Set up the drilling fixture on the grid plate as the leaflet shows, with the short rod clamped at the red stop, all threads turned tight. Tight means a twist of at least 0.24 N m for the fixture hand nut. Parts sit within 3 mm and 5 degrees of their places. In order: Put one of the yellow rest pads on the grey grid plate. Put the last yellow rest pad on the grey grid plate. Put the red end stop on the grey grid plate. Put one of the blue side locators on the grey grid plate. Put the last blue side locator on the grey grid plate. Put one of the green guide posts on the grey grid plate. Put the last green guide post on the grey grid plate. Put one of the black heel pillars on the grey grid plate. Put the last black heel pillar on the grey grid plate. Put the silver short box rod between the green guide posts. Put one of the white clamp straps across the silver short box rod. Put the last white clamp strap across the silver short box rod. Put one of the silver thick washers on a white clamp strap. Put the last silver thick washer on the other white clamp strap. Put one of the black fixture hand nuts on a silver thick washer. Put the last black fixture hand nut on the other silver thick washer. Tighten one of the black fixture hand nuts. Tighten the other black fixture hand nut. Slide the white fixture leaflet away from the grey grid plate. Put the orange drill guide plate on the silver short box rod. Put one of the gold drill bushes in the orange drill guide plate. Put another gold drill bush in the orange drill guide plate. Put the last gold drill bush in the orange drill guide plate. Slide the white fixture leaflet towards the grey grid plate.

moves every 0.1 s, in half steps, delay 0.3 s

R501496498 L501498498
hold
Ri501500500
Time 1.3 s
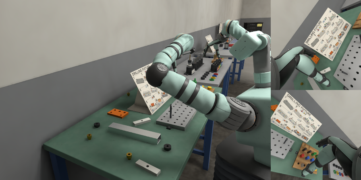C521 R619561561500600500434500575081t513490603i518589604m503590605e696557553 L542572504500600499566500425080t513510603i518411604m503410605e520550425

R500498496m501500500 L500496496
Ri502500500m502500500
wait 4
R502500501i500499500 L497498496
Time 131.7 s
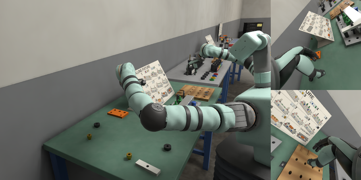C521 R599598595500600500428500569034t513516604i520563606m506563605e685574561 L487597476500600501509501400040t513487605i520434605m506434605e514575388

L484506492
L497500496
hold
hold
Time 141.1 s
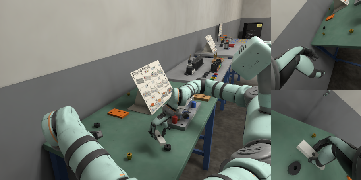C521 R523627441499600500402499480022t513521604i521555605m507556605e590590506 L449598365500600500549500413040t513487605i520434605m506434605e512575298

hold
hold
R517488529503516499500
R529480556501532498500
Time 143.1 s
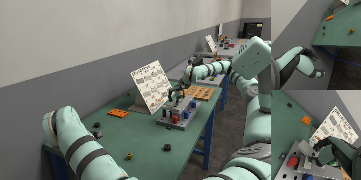C521 R551611502500600499439500579022t514522604i521555605m507556605e634569516 L449598365500600500549500413040t513487605i520434605m506434605e512575298

R535476572503536499500
R536476573503536499500
R536476570500536500500
R536478570500536500500
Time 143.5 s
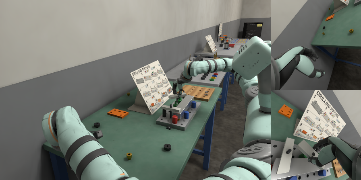C521 R559607518500600499463500593022t514522604i521555605m507556605e641566515 L449598365500600500549500413040t513487605i520434605m506434605e512575298

R535482568503536499500
R533484562503538499500
R529488556500538500500
R525494551500536500500
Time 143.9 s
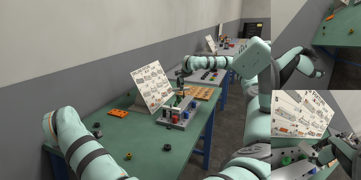C521 R566603534500600499490501599022t514522604i521555605m507556605e644566514 L449598366500600500549500413040t513487605i520434605m506434605e512575298

R522502548503536499500
R523510543503536499500
R521524538502534501500
R516536531502530501500
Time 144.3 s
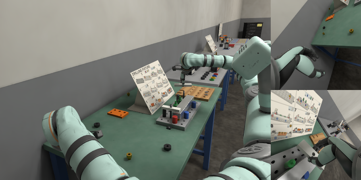C521 R573601547500600499518501598022t514522604i521556605m507556605e643566514 L449598366500600500550500413040t513487605i520434605m506434605e512575298

R510538519501524498500
R505532507501518498500
R503516499
R502502496
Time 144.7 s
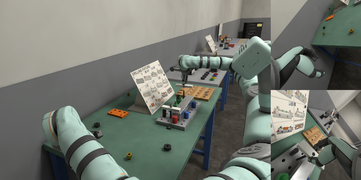C521 R577607556500600500543500590022t514522604i521556605m507556605e640568515 L449598366500600500550500413040t513487605i520434605m506434605e512575298

hold
hold
hold
hold
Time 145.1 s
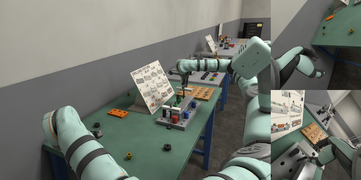C521 R577613557501600500550500587022t514522604i521556605m507556605e638569516 L449598366500600500550500413040t513487605i520434605m506434605e512575298

hold
R500494496
hold
hold
hold
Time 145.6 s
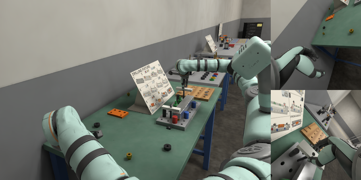C521 R577613557501600500550500587022t514522604i521556605m507556605e638569516 L449598366500600500550500413040t513487605i520434605m506434605e512575298

R503498499499502502500
R503500499
R503502499501500503500
R504502497
R502502496
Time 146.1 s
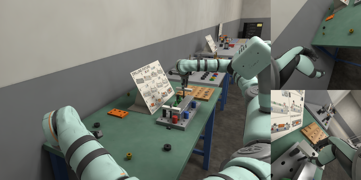C521 R577613557500600500550500586022t514522604i521556605m507556605e638569516 L449598366500600500550500413040t513487605i520434605m506434605e512575298

R501502498
R503500499
hold
hold
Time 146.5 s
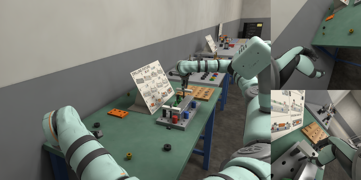C521 R577615557499600500550500587022t514522604i521556605m507556605e638569516 L449598366500600500550500413040t513487605i520434605m506434605e512575298

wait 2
R501506498
R501520498
R502524496501498503500
R504522497
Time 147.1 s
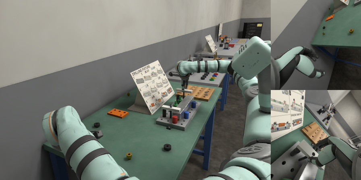C521 R577615557499600500550500587022t514522604i521556605m507556605e639570516 L449598366500600500549500413040t513487605i520434605m506434605e512575298

R504514497
R501504498
R501498498
hold
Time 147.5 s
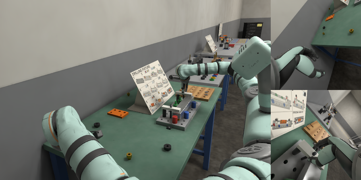C521 R577621557498600500549501587022t514522604i521556605m507556605e639571516 L449598366500600500549500413040t513487605i520434605m506434605e512575298

hold
Rt501520494i498489497m498490497
Rt500501500i500499500m500499500
Rt500499500i500501500m500501500
R504494497t500499500i500502500m501501500
R501492498t500499499m500502499
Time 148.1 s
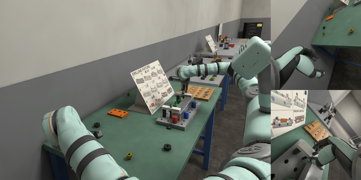C521 R577623557498600500549501587022t514521604i521556606m506556605e639572516 L449598366500600500550500413040t513487605i520434605m506434605e512575298

R501490498t500498499i500502499m500502499
R503482499t500493499i500507499m500509499
R503472499t499493500i500508500m499509500
R501470498t499496500i499506500m499505500
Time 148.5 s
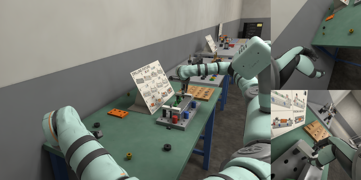C521 R577622557498600500549501587028t514518604i521558606m507558605e639572516 L449598365500600500550500413040t513487605i520434605m506434605e512575298

R501474498
R503484499t500500501
R503492499
hold
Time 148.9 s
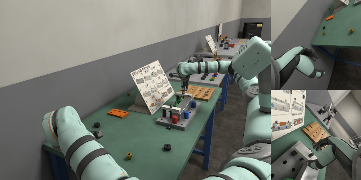C521 R577617557498600500549501587041t513512604i520566605m506566605e639570516 L449598365500600500550500413040t513487605i520434605m506434605e512575298

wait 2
Rt500498500i500503501m499496499
Rt500491501i498511502m498486491
Rt499483500i495518500m499475476
Rt500480499i495518498m500476464
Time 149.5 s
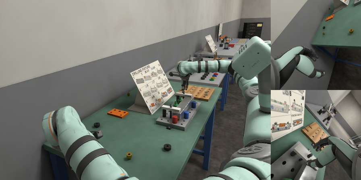C521 R577616557498600500549501587041t513512605i520566605m506566605e639570516 L449598366500600500549500413040t513487605i520434605m506434605e512575298

Rt500485498i495512497m501487470
Rm501495482
Rm500499493
Rm500499497
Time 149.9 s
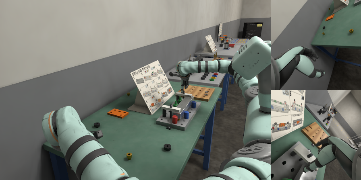C521 R577616557498600500549501587055t513495605i515586605m505539575e639570516 L449598365500600500550500413040t513487605i520434605m506434605e512575298

Rt500503501i500499500m500500498
R518496509500502500500t500510499i500494501
R539496525500506500500t500514495i500489497
R556502536500516500500t500515489i500486490
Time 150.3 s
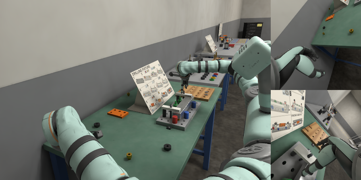C521 R577616557498600500549501587061t513490603i513589604m505537563e639570516 L449598365500600500550500413040t513487605i520434605m506434605e512575298

R565512543500528500500t500512488i500487487
R572518549501534498500t500510491i500490490
R580522555501534498500t500503495i500497495
R583524557500532500500t500502499i500497499
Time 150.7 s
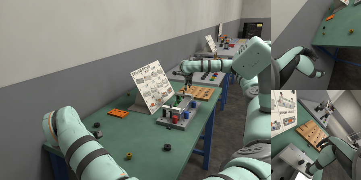C521 R586616563498600500557501582037t513506597i513573599m505537562e643570515 L449598365500600500549500413040t513487605i520434605m506434605e512575298

R586524556500530500500t500502500
R586526556501530498500t500507499i500493499m500500499
R583528557501532498500t500502500i500498500m501500500
R576530553501530498500t500506499i501493498m500500499
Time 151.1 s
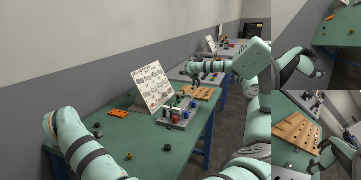C521 R603622575499600500576501565028t513512591i513567592m505537562e646571515 L449598366500600500550500413040t513487605i520434605m506434605e512575298

R568532547501526498500t500498500i500502500m500500501
R552534534501520498500
R535534520503512499500
R518524509
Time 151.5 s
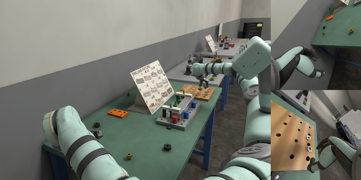C521 R621629588500600499589501546019t513517590i514561591m505537562e645575516 L449598366500600500550500413040t513487605i520434605m506434605e512575298

hold
hold
hold
R501496498500502500500
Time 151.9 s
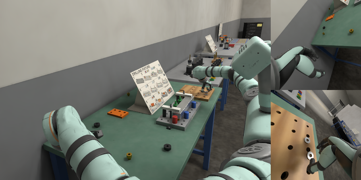C521 R627636592500600500592500538024t513514590i514565591m505537563e641580517 L449598366500600500549500413040t513487605i520434605m506434605e512575298

R501500498
R502510496
R503518495
R502518496
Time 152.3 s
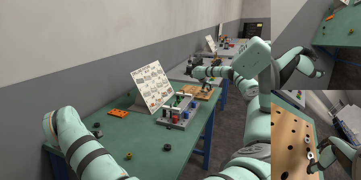C521 R627636592500600500593500538024t513514590i514565591m505537563e641580517 L449598366500600500550500413040t513487605i520434605m506434605e512575298

R502516496
R501512498
R499508497
R499504497
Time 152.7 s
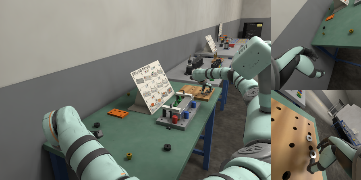C521 R627640592500600500593500538024t513514590i514565591m505537563e641581518 L449598366500600500549500413040t513487605i520434605m506434605e512575298

R501502498
hold
Ri500500501
hold
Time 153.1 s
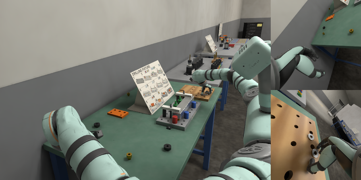C521 R627642592500600500593500538024t513514590i514565591m505537563e640582518 L449598365500600500550500413040t513487605i520434605m506434605e512575298

hold
Rt500503500i500497501
R501500498t500504501i500496501
Ri500495501
Rt500503500i500495500
Ri501495501
Rt501502500i501495501
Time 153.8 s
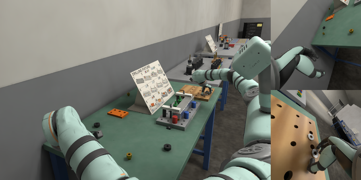C521 R627642592501600500593499538022t513516590i514563591m505537563e640583518 L449598365500600500549500413040t513487605i520434605m506434605e512575298

Rt501503500i501496501
Rt501503500i500495500
Rt500499500i500499500
Rt500501499i500498499m500500498
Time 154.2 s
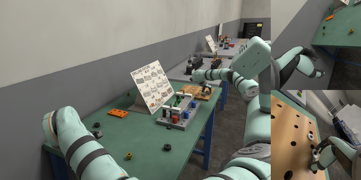C521 R627642592500600500593499538016t514519590i514558591m505537563e640583518 L449598365500600500549500413040t513487605i520434605m506434605e512575298

Rt500502499i501497499m500500497
Rt500504499i500496499
Rm500500497
Ri500496499m500500497
hold
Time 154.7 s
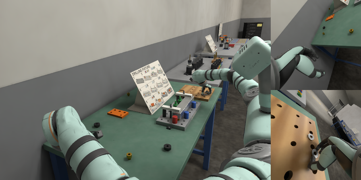C521 R627642592500600500593500538014t514520590i515556591m505537561e640583518 L449598365500600500550500413040t513487605i520434605m506434605e512575298

Rm500500497
hold
hold
Rm500501498
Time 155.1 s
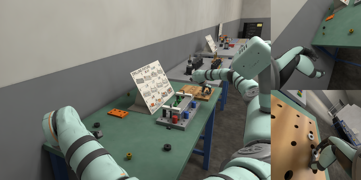C521 R627642592500600500593500538012t514522590i514555591m505537558e640583518 L449598365500600500550500413040t513487605i520434605m506434605e512575298

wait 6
R502496496
R502494496
R503492499t500501499i501496499
R501488498t500500499i501497499m500499501
R501482498m500499502
